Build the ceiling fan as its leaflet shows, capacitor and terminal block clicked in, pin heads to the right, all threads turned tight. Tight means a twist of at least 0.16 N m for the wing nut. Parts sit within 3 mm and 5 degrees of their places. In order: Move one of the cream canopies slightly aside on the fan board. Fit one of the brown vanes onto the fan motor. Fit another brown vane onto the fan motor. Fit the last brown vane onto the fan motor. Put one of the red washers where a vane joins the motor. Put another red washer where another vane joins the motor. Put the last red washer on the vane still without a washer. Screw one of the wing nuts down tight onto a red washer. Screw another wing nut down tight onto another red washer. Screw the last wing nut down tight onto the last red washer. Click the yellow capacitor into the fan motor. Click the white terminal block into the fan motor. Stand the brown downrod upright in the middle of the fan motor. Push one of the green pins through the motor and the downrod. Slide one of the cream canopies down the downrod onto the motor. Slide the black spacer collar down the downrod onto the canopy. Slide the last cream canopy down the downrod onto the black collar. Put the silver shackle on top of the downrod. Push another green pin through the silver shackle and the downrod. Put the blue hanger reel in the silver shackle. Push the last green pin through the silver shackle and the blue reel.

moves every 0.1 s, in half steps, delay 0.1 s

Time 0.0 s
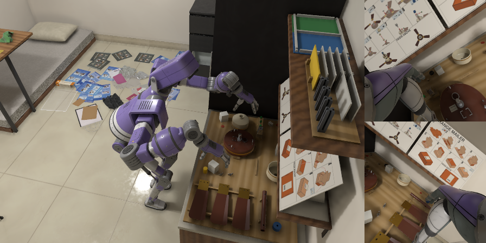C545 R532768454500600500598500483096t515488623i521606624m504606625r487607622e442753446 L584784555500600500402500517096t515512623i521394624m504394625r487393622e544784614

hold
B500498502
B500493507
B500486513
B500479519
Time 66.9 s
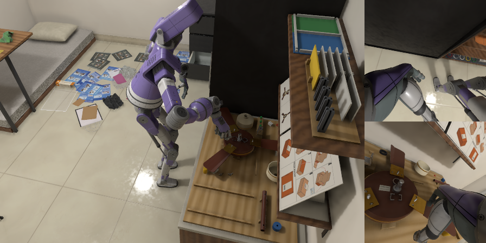C545 R552818536494600496564500423040t516506623i516577608m506544574r490540566e490748503 L484877704443561445435425485096t515512623i521394624m504394625r487393622e435788719

R499512570516518479500t501510488i501496500
R497522580516520475500t501509494i500498500
R497534585515522472500t500506500i502491497m500500499r500500499
R495544584515522472500t500500499i500499500m501500500r499500500e526574544
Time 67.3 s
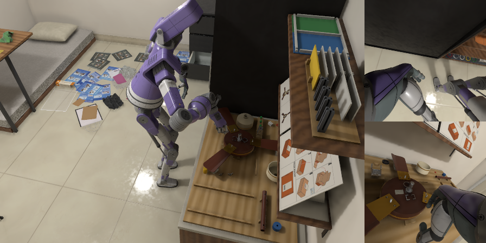C545 R552820551510599507553500415023t516519607i517571608m506544574r490540566e494757507 L484877704443561445435425485096t515512623i521394624m504394625r487393622e435788719

R496554582515520472500t501502500r499500500e522578551
R497560576513520473500t500506497i500496499m500500499r500500499e517580557
R496562571509518475500t501515495i502486494m500500497r501500497e510578562
R496556562507516479500t500499500i500502501m500500501r501500500e502566558
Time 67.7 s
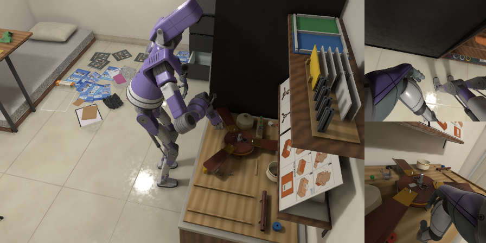C545 R552831569532594514539500408018t517524606i517568607m507544574r489540566e498774518 L484877704443561445435425485096t515512623i521394624m504394625r487393622e435788719

R497552551508512481500t500495502m500500502e491560554
R498540538505508487500e480552541
R500526525503506490500e477540533
R500512512e486520517
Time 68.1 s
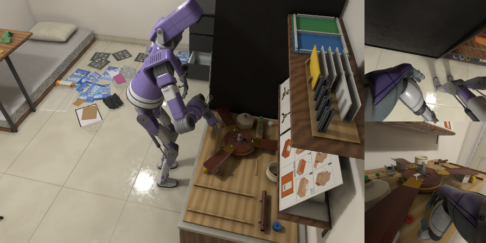C545 R551842580546588515530500405018t517524606i517569608m506544574r490540566e497787529 L484877704443560445435425485096t515512623i521394624m504394625r487393622e435788719

hold
hold
hold
hold
R514508503e497510510
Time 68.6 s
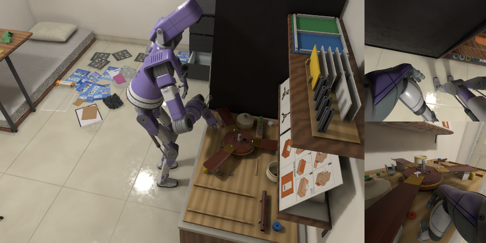C545 R552844582548587515529500404019t517523607i517570608m506544574r490540566e495790531 L484877704443561445435425485096t515512623i521394624m504394625r487393622e435788719

R526518507e493520521
R529520509500502500500e490522527
R527518508e490520527
R524518506
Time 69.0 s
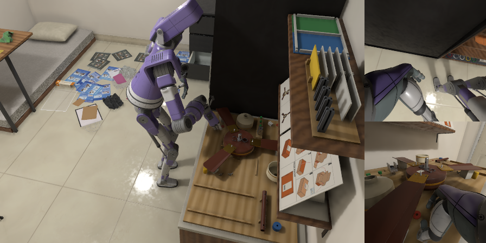C545 R556847583548587514529500404019t517523607i517570608m506544574r490540566e494793535 L484876704443561445435425485096t515512623i521394624m504394625r487393622e435788719

R519516506
R512506502
hold
hold
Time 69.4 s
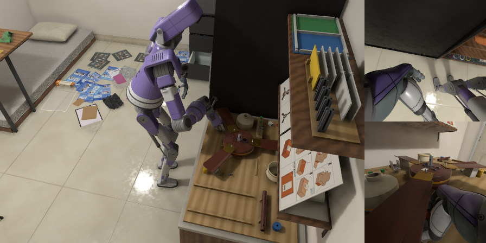C545 R560849584548587514528500404019t516523606i517570608m506544574r490540566e494795538 L484877704443561445435425485096t515512623i521394624m504394625r487393622e435788718

Rt501505500i500495500
hold
Ri501495500
R500502500i501495500
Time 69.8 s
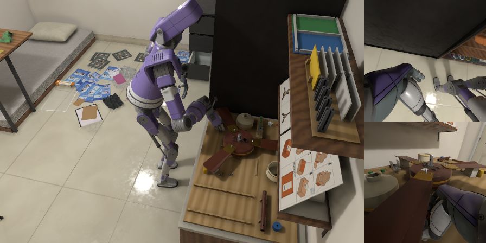C545 R560849584548587514528500404013t517527606i517566608m506544574r490540566e494795538 L484877704443561445435425485096t515512623i521394624m504394625r487393622e435788718

Rt500502500i501495500
Rt500502500i500495500
Rt500503500i500495500
Rt500504500i500495500
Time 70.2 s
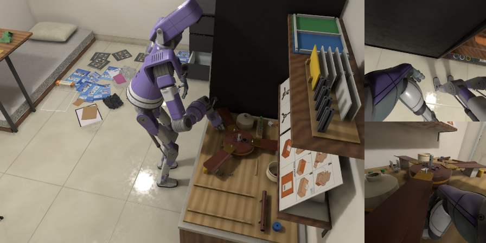C545 R560849584548587514528500404009t518529606i518561608m506544574r490540566e494795538 L484877704443561445435425485096t515512623i521394624m504394625r487393622e435788718

Rt500500499i500499500
Rt500502498i501497498m500500498r500500499
Rt500504498i501496497m500500497r500500497
Rm500500497
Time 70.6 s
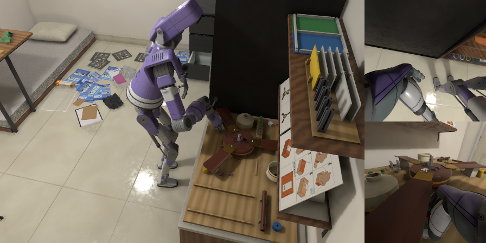C545 R560849584548587514528500404008t518529606i518560608m506544573r490540565e494795538 L484877704443561445435425485096t515512623i521394624m504394625r487393622e435788718

Rm500500497r500500497
Rm500500497r500500497
Rm500500497
Rm500500497r500500497
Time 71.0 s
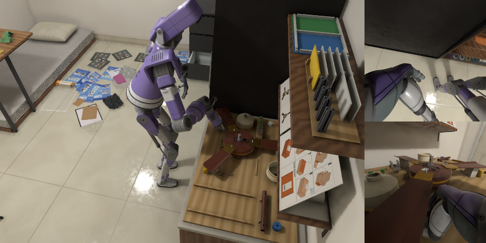C545 R560849584548587514528500404007t518530607i518561608m506544569r490540561e494795538 L484877704443561445435425485096t515512623i521394624m504394625r487393622e435788719

hold
R493496496m500500497r499501498
R479484493
R467464482500496500500i501495498m500501498r500501499
R457444465500488500500t499501499i500496499m500501500r500501500
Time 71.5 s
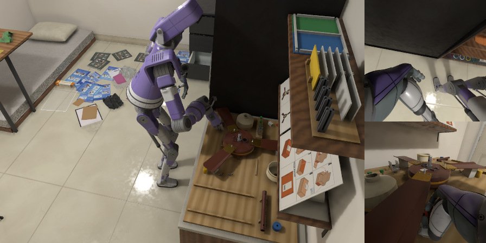C545 R558848583548587514528500404007t518531607i518561608m506544565r490541558e493795537 L485877704443560445435425485096t515512623i521394624m504394625r487393622e435788719

R465432456498484499500m500500502r500500501
R485428460498484499500r500500502e493446437
R506434467499488502500i501496498e505448448
R522450476499490502500t500502498e509460466
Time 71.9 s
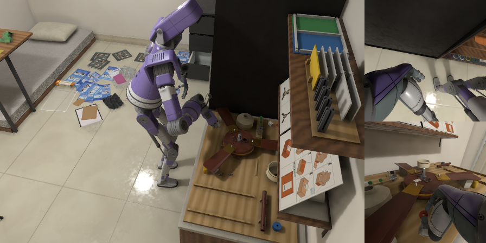C545 R551834575547587518538499407007t517531607i518561609m506544567r490541559e489785523 L484877704443561445435425485096t515512623i521394624m504394625r487393622e435788719

R542462473498490499500e512464474
R562472461498490499500t500501498e516460475
R575484454500490500500t500501499m500500501
R576500452500490500500
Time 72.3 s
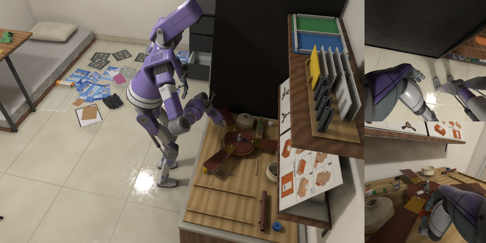C545 R560825569545587521545498411007t518531606i518561609m506544567r490542560e491777517 L484877704443561445435425485096t515512623i521394624m504394625r487393622e435788719

R562510456500492500500
R543512467500494500500
R524506481m500500499
R509504491
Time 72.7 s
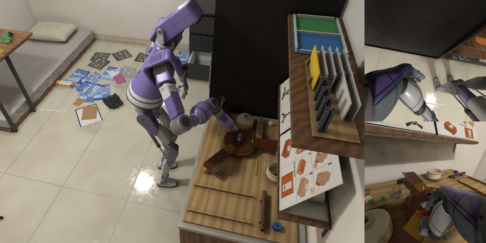C545 R574826560543587524550499414007t518530607i518561608m506544568r490542560e493772514 L484877704443561445435425485096t515512623i521394624m504394625r487393622e435788719

hold
Rm500500501
R499500502
R499506502
R499514502498500499500
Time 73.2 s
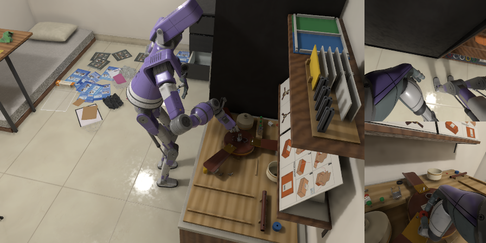C545 R575827559543587524550499414007t518530607i518561608m506544568r490542560e493772514 L484877704443561445435425485096t515512623i521394624m504394625r487393622e435788719

R497520501
R498520499
R500518500
R500516500
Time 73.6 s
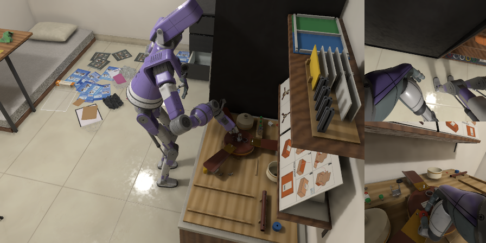C545 R574830559543587523550498414007t518530607i518561608m506544568r490542560e493773515 L484877704443561445435425485096t515512623i521394624m504394625r487393622e435788719

R500514500
hold
hold
hold
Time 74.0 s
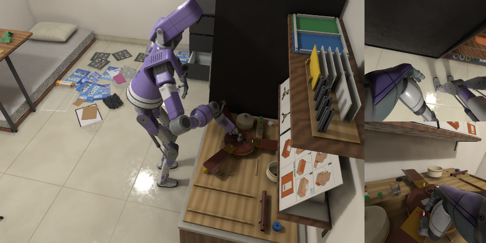C545 R575833559543587523550498414007t518530607i518561608m506544568r490542560e492775516 L484877704443561445435425485096t515512623i521394624m504394625r487393622e435788719

Rt500501499i500498499
Rt499500500i500499500
Rt500499500i500501500
Rt500498500i500502500
Rt500497500i500503500
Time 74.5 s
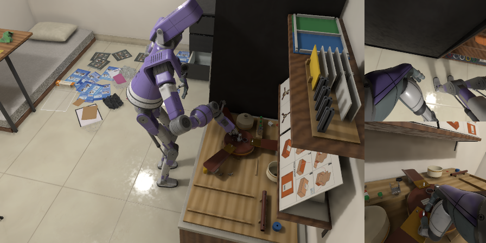C545 R575833559543587523550498414007t518530607i518561608m506544568r490542560e492775516 L484877704443561445435425485096t515512623i521394624m504394625r487393622e435788719

Rt500496500i500504500
Rt499494500i499507500m500500502r500499502
Rt499496500m500499504r500499504
Ri499503499m500499505r500499505
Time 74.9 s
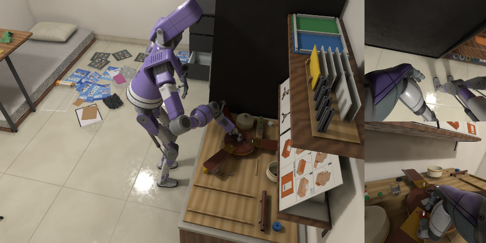C545 R575833559543587523550498414015t518526606i518566608m506544568r490541560e492775516 L484877704443561445435425485096t515512623i521394624m504394625r487393622e435788719

Rm500500504
Rt499499500r500500502
Rr500500501
Rr500500501
hold
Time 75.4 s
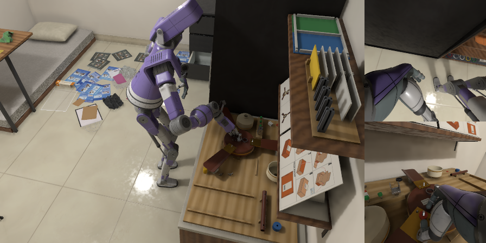C545 R575833559543587523550498414018t517523606i517569607m506544574r490540566e492774516 L484877704443561445435425485096t515512623i521394624m504394625r487393622e435788719

hold
R496482498e502486492
R491462495e500474484
R491440495t500501500e500468479
R493426496t501502500
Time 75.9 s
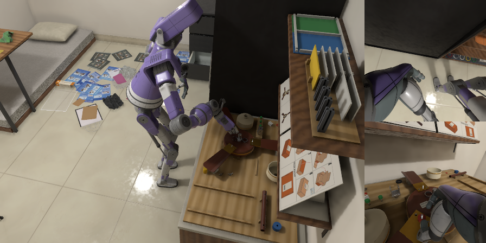C545 R573828559543587523550498414019t516523606i517569607m506544574r490540566e492772514 L484877704443561445435425485096t515512623i521394624m504394625r487393622e435788719

R496424498
R500432500
R502436501
R502438501
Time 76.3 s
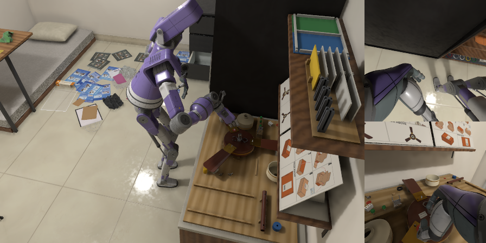C545 R573812559543587523550498414017t517525606i517569607m506544574r490540566e493765510 L484877704443561445435425485096t515512623i521394624m504394625r487393622e435788719

R500438500
R500438500e509472491
R500440500
R500442500
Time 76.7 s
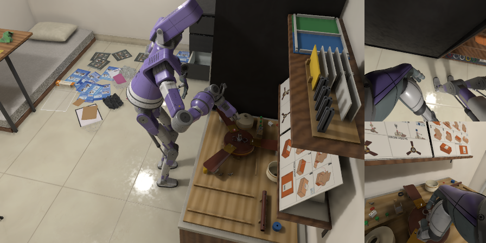C545 R573798559544587523550498414017t517525606i517569607m506544574r490540566e495760509 L484876704443561445435425485096t515512623i521394624m504394625r487393622e435788719

R500444500
R500442500
R500440500
R502440501
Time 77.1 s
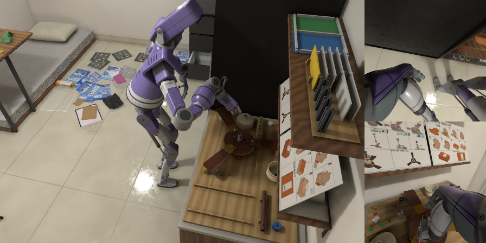C545 R573786559543587523550498414017t517525606i517569607m506544574r490540566e497756508 L484877704443561445435425485096t515512623i521394624m504394625r487393622e435788718

R502436501
R500436500
R500444500
R500458500e513484500
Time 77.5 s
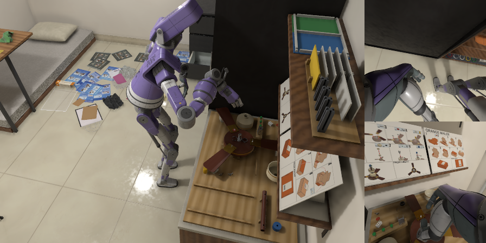C545 R573772559543587523550498414017t517525606i517569607m506544574r490540566e500753508 L484877704443561445435425485096t515512623i521394624m504394625r487393622e435788718

R500476500
R501492498
hold
hold
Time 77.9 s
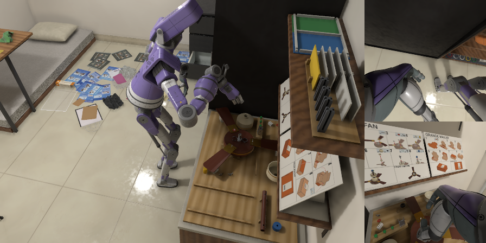C545 R573768559543587523550498414017t517525606i517569607m506544574r490540566e502751509 L484877704443561445435425485096t515512623i521394624m504394625r487393622e435788719

hold
B499497499
B498492497
B497486495
B496481493
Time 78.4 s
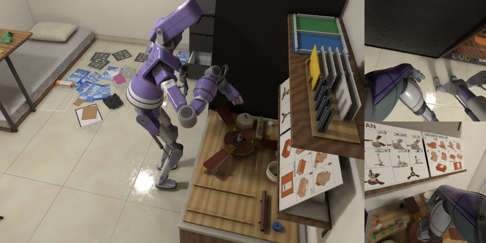C545 R572768556543587523550498413017t517525606i517569607m506544574r490540566e501751507 L484877702442560445435425486096t515512623i521394624m504394625r487393622e435788717

B495476491
B494472489
B493469488
B493466487
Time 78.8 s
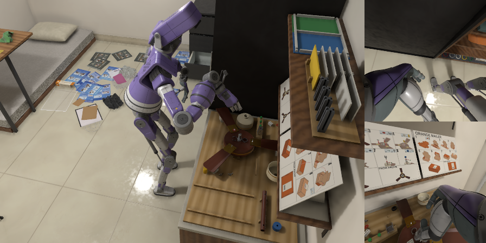C545 R568768542544587521547498412017t517525606i517569607m506544574r490540566e496751496 L485877690441560447435425488096t515512623i521394624m504394625r487393622e436788708

B492464487
R500500500 B492464486
B492464486
B492465487
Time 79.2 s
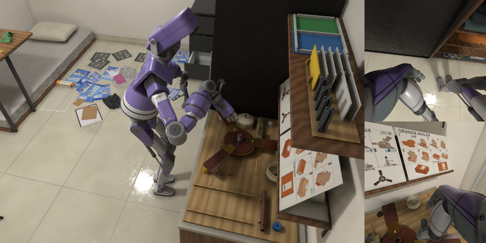C545 R562768521545587520544498410017t517525606i517569607m506544574r490540566e488751479 L484877673439560449434425490096t515512623i521394624m504394625r487393622e436788693

B493467488
B494470489
B494473489
B495477491
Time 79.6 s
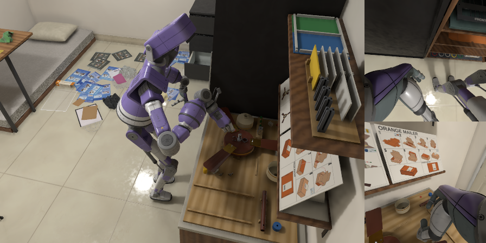C545 R555768504546587518541498409017t517525606i517569607m506544574r490540566e480751464 L484877658437561452434425492096t515512623i521394624m504394625r487393622e436788679

B496482493
B497487495
B498492497
hold
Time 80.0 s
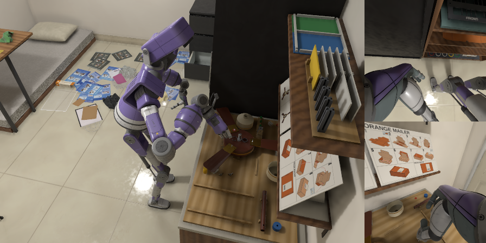C545 R551768494546587517539498408017t517525606i517569607m506544574r490540566e475751455 L483876650436561453434425494096t515512623i521394624m504394625r487393622e436788672

B501496499
B502492497
B502486494
B502480492
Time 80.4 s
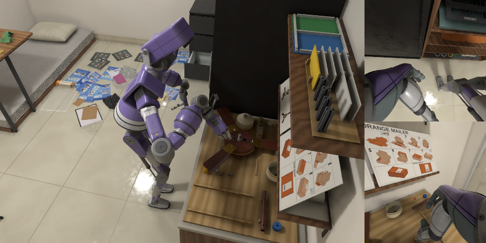C545 R551768492546587517538498408017t517525606i517569607m506544574r490540566e474751452 L483877648436560453434425494096t515512623i521394624m504394625r487393622e436788669

B502475491
B503472490
B504468489
B504466488
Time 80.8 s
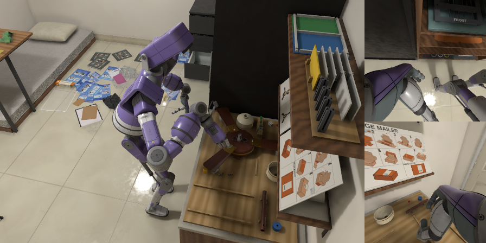C545 R548768477547587515535498406017t517525606i517569607m506544574r490540566e471751442 L485877635434560455434425496096t515512623i521394624m504394625r487393622e439788659

B504465487
B504463486
B504464487
B504465487
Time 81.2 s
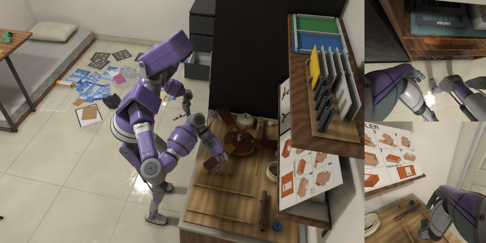C545 R545768457547587514532498405017t517525606i517569607m506544574r490540566e466751425 L488877618432561458434425499096t515512623i521394624m504394625r487393622e442788644

B504465487
B504468488
B503471490
B503475491
